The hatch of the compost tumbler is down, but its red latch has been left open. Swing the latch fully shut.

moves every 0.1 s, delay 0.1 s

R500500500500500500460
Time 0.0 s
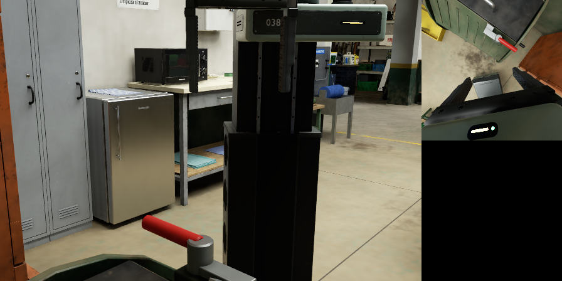C513 R509518392500600500400500494110e515451417

R495500497500496500460
R488500492500489500460
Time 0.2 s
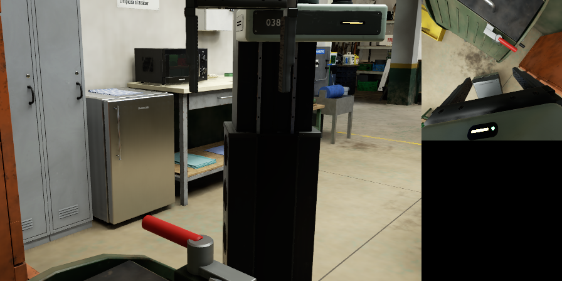C513 R509518392500600500400500494110e515451417

R483500488500484500500
R482500487500483500462
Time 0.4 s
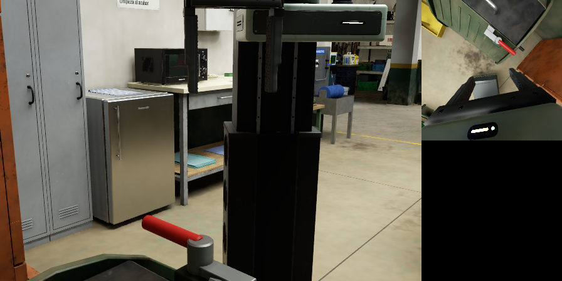C513 R505518390500600500401500483078e513451415

R482500488500483500500
R482500488500483500500
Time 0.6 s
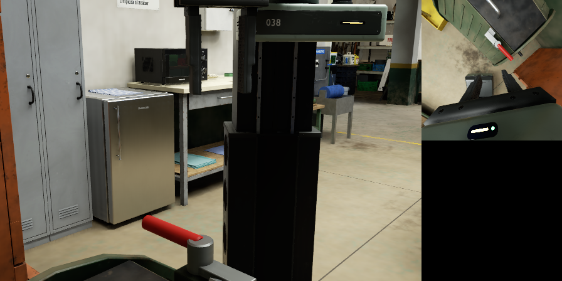C513 R501518387501600500404501471055e509451412

R482500488500483500500
R482500488499483500500
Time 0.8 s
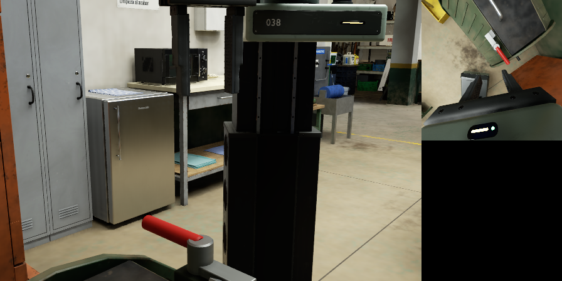C513 R497518385501600500409501458055e505451409

R482500488499483501500
R482500488500483501500
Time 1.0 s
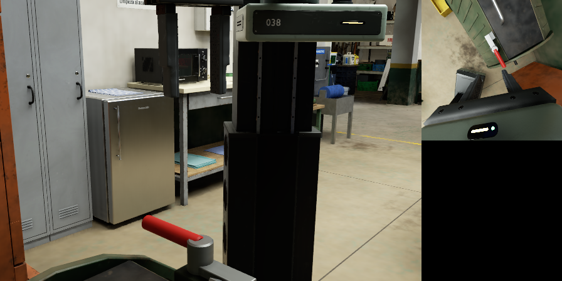C513 R493518382501600500415501447055e501451407

R482500487500483500500
R482500487500483500500
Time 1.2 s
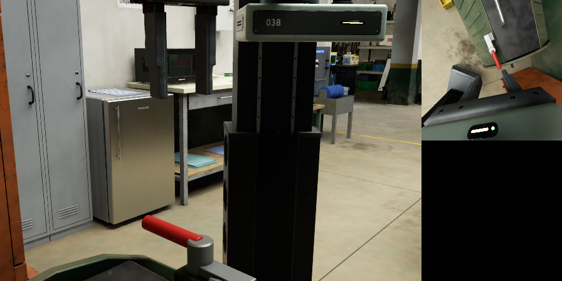C513 R489518379500600500423500436055e498451404

R487500491500488500500
R494500497
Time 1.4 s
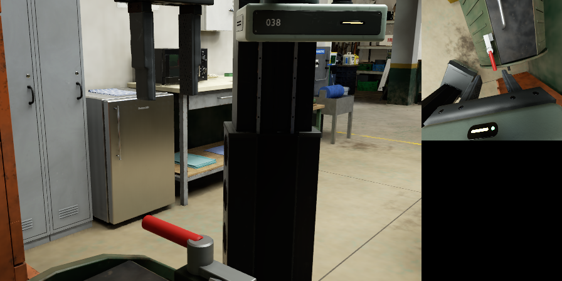C513 R486518377501600500432501427055e494451401

hold
hold
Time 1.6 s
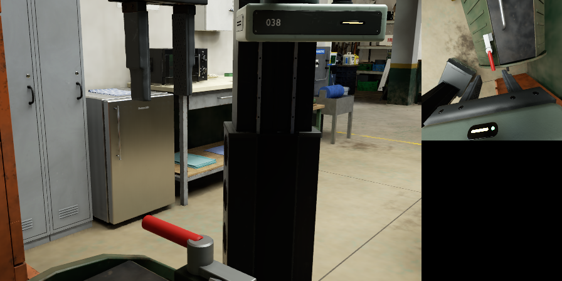C513 R485518376501600500433501426055e493451400

R500500500
R500501499
R500506500e501506500
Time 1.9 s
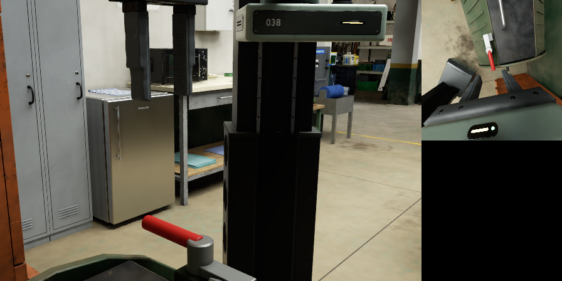C513 R485518376501600500433501426055e493451400

R500512500e501512501
R500517500e500517501
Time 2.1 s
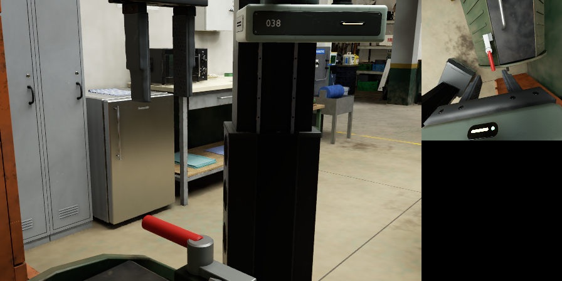C513 R485519376501600500433501426055e493452400

R500522500e500520501
R500527500e500522501
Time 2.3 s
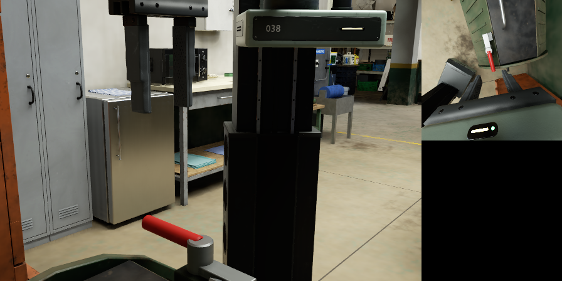C513 R485522376501600500433501426055e493455400

R500528500e501522501
R500528500e501522501
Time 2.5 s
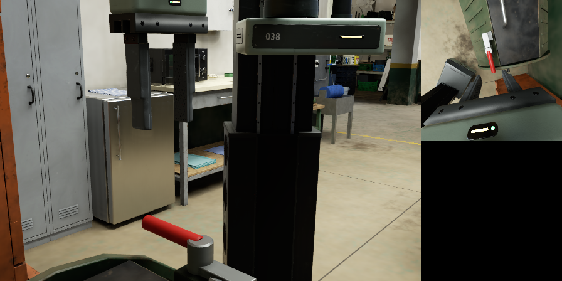C513 R485527376501600500433501426055e493460400

R500529500e500522501
R500528500e500522501
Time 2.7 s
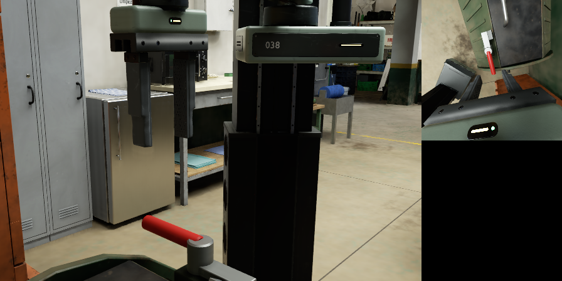C513 R485532376501600500433500426055e493465400

R500528500e500522501
R500529500e500522501
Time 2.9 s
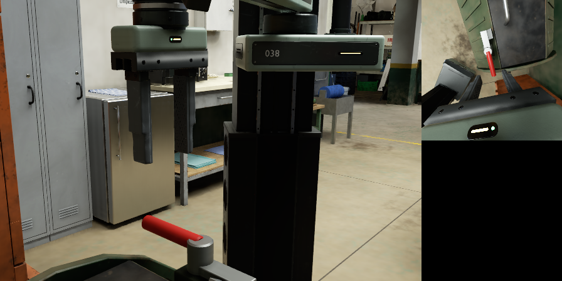C513 R485537376501600500433500426055e493470400

R500528500e500522501
R500529500e500522501
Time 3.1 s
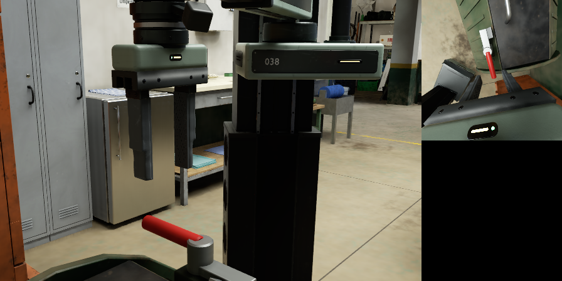C513 R485542376501600500433500426055e493475400

R500528500e501522501
R500529500e501522501
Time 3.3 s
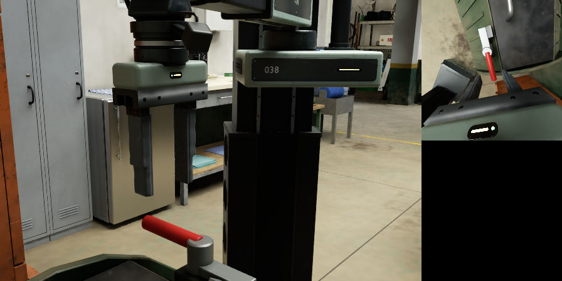C513 R485547376501600500433501426055e493480400

R500528500e500522501
R500528500e500522501
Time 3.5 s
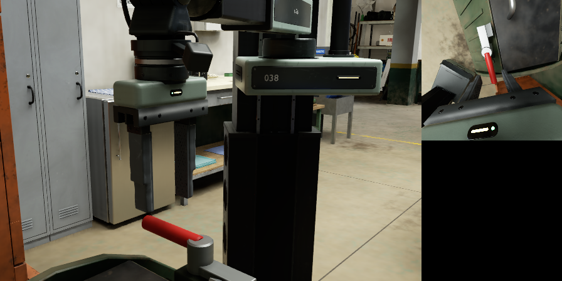C513 R485552376501600500433500426055e493485400

R500527500e500522501
R500524500e500522501
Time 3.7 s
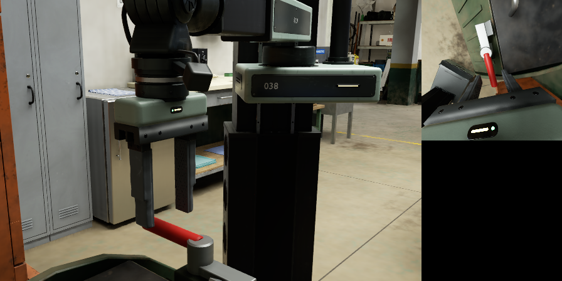C513 R485557376501600500433500426055e493490400

R500519500e500519501
R500511500e500511501
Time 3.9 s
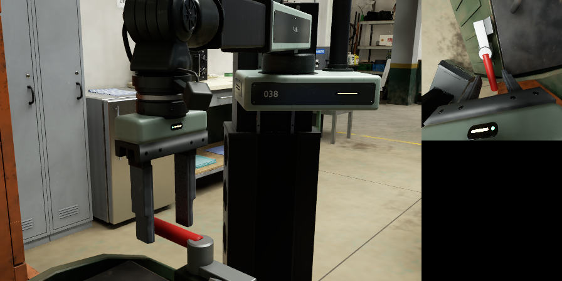C513 R485562376501600500433501426055e493495400

hold
hold
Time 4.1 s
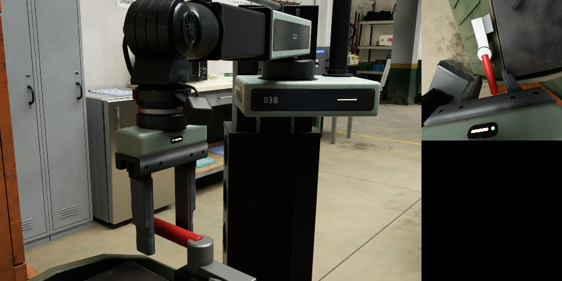C513 R485565376501600500433501426055e493498400

R500499501500500500460
R500500501500500500460
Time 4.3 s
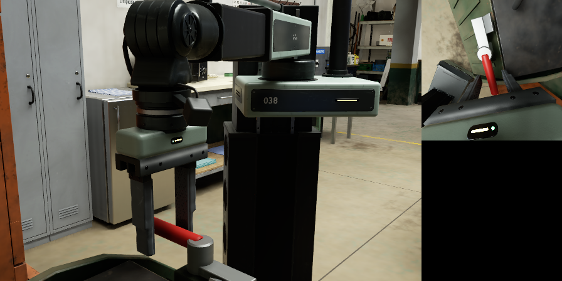C513 R485565376501600500433501426055e493498400

R500500500500499500460
R501500500500501500460
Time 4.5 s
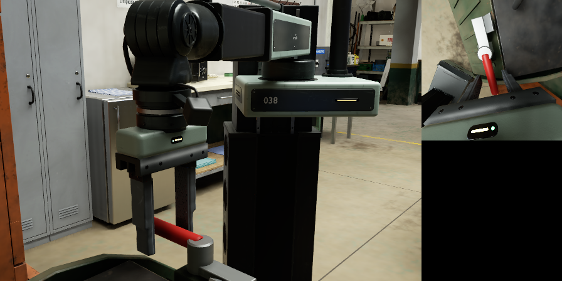C513 R485565376501600500433501426047e493498400

R503500503500508500481
R506500506500516500500
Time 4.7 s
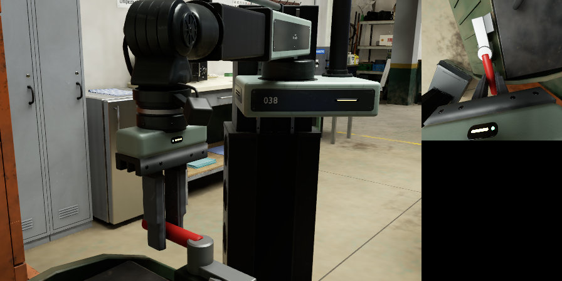C513 R485565376501600500433501426020e493498400

R508500506500519500500
R509500506500520500500
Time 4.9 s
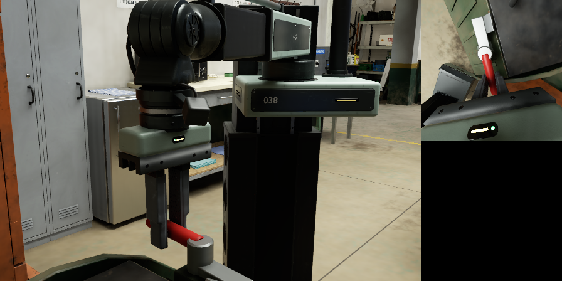C513 R486565378501600500425501434020e494498401

R509500505500520500500
R509500504500520501500
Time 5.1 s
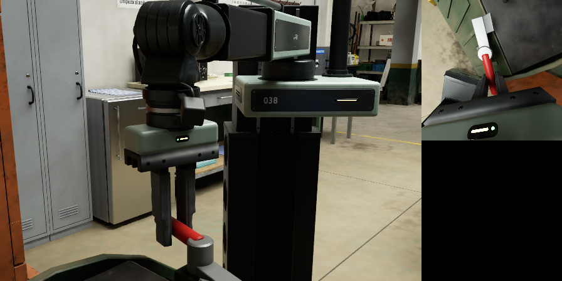C513 R488565379501600500416500446020e496498403

R509500503500520501500
R510500503500520500500
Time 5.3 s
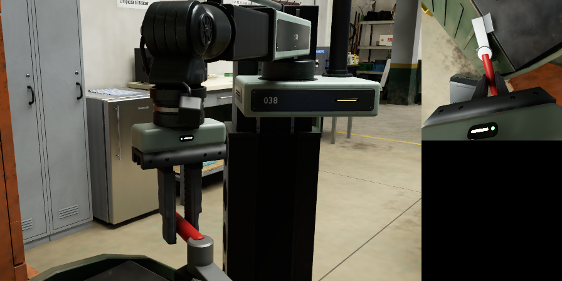C513 R490565380500600500409500459020e498498404

R510500502500520500500
R510500501500519500500
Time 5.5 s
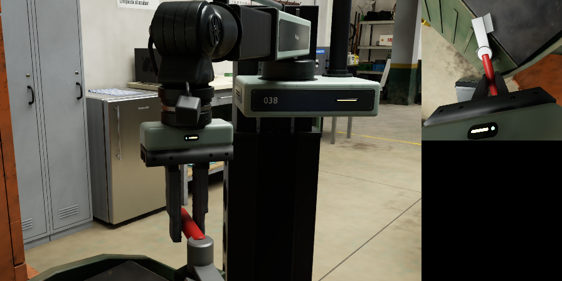C513 R492565381500600499404500473020e500498405

R510500500500519500500
R510500499500520500500
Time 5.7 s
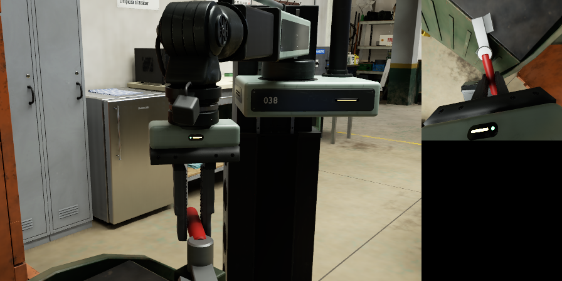C513 R494565381500600499401500487020e502498406

R510500499500520500500
R510500498500520500500
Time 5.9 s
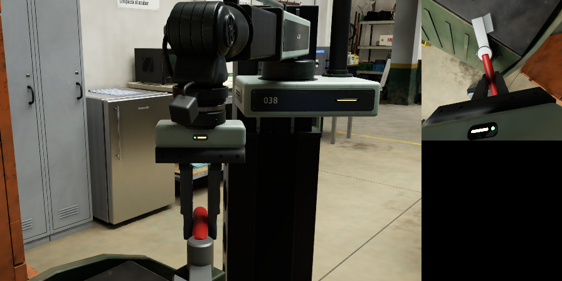C513 R497565381500600499400500501020e504498406

R509500497500520500500
R509500496500520500500
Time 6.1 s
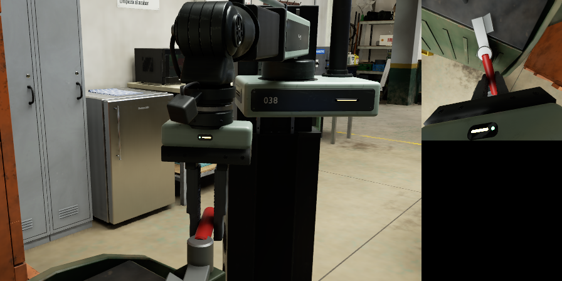C513 R499565381500600499401500516020e506498406

R509500495500520500500
R509500495500520500500
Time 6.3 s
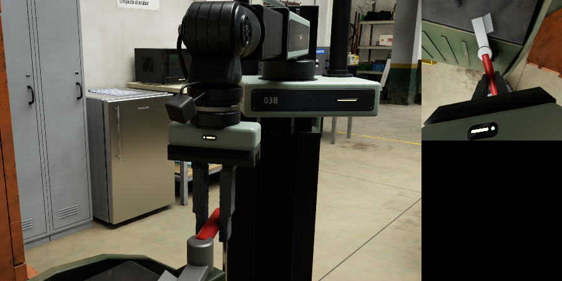C513 R501565381500600499405500530020e508498405

R508500494500520500500
R508500493500520499500
